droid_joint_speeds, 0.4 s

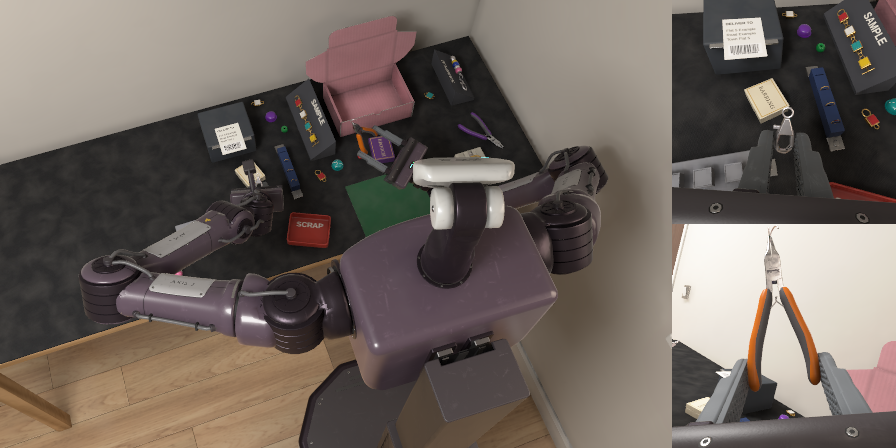R joints 49 40 -115 80 69 17 -129, 531 -71 187, 65 71 29, 62 -71 34, 56. L joints 79 66 -116 119 -12 -40 -79, 515 199 138, 69 -15 -71, -21 -98 1, 17. Torso joints 859. Base. Camera -272 286 1521, 42 -15 -90, -30 -95 2

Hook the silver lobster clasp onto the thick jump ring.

[0.00, 0.00, 0.00, 0.00, 0.00, 0.00, 0.00, 0.58, 0.00, 0.00, 0.00, 0.00, 0.00, 0.00, 0.00, 0.89, 0.000, 0.000, -0.004, 0.056]
